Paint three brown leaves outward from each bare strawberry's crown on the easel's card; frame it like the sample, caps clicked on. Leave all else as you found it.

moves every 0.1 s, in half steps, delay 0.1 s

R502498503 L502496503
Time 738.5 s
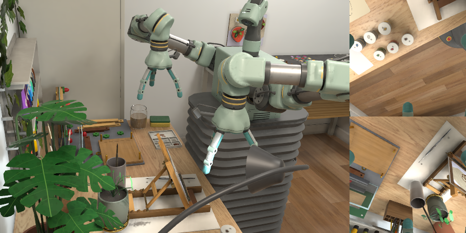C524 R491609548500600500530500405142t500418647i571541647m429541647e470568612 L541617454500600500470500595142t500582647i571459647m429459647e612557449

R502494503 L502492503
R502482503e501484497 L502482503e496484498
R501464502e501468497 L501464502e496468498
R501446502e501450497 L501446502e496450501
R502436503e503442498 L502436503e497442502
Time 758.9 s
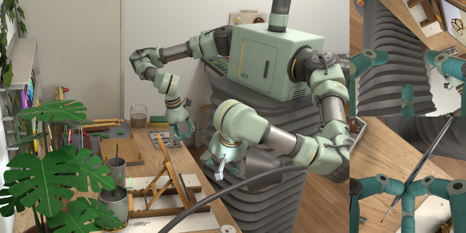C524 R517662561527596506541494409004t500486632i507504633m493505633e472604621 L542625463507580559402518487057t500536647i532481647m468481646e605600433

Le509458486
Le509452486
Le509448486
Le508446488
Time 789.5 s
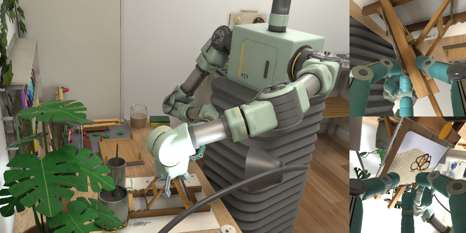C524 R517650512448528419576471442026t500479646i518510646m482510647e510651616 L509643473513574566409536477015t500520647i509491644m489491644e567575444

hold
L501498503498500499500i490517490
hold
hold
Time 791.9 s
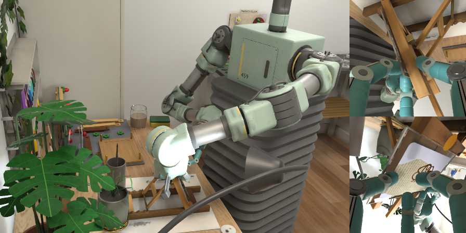C524 R513653509447530420576474440027t500477648i518510646m482510647e508650614 L509643472513574566409536477015t500520647i509491644m489491644e567575445

Rt500504499 Lt500474485
Li489519489
Rt500505499
Rt500506499 Lt500473485i489519488
R501500496494488498500t500506498 Lm506515495
R501500498490480497500t500507498
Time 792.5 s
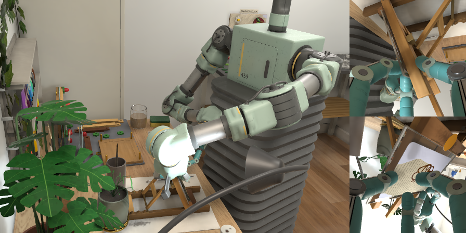C524 R513653508447530421576475440027t500476648i518510646m482510647e509650613 L509643472513574566410536477015t500520647i509491644m489491644e567575445

R497500501489472496500
R498498499489470494500t500507498
R500498500490472497500t500508498 Lm505515495
R503496499490476497500
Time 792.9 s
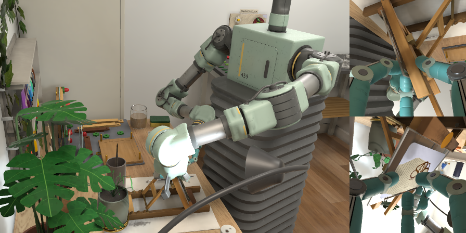C524 R513653510459526413583470452026t500478647i518510646m482510647e502645619 L509643472513574566410536477015t500520647i509491644m489491644e567575445

R507496498490478497500e465464518
R509494497492480498500t500507498
R512494495492482498500 Li489520488
R512494495492482498500t500508497
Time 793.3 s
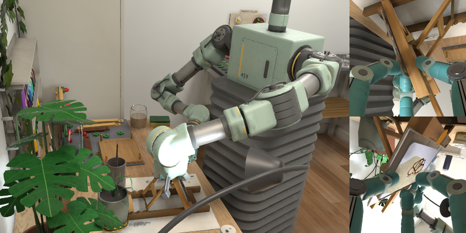C524 R513653510468523408587468462026t500478647i518510646m482510647e496639624 L509643472513574566410536477015t500520647i509491644m489491644e567575445

R511492497490480497500
R511492499490478497500 Lt500473484
R510492501490476497500
R510492503488474498500t500501500
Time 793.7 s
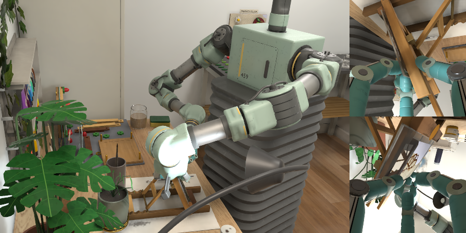C524 R515652511479519404590465473022t500485644i518510646m482510647e493635627 L509643472513574566410536477015t500520647i509491644m489491644e567575445

R509492505488470498500t500499501 Lt500472484
R508492507486468498500t500497502 Li488520487m506515494
R508490507484466497500t500496502 Lm506516494
R509490505484464497500t500496502
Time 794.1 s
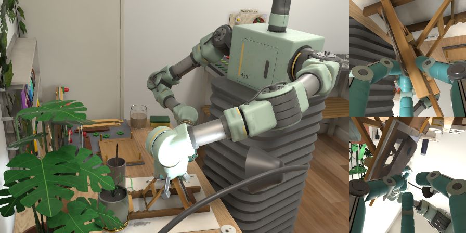C524 R517651511495512401592462491022t500484645i518510646m482510647e491631632 L509643472513574566410536477015t500520647i509491644m489491644e567575445

R510490501486468498500t500496502 Lt500472483i488521487
R507496498492474499500t500496501e550540522
R508500494494480500500
R504500499494484500500t500496501e602578516 Lt500471483i487521486m507516494
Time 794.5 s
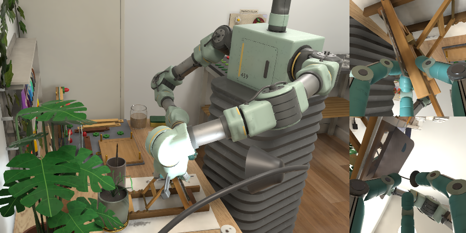C524 R518650512513505401591460510024t500482646i518510646m482510647e495633637 L509643472513574566410536477015t500520647i509491644m489491644e567575445

R506498500494488498500
R507496498496492499500t500495502 Li487522486
R507496490
R504498487
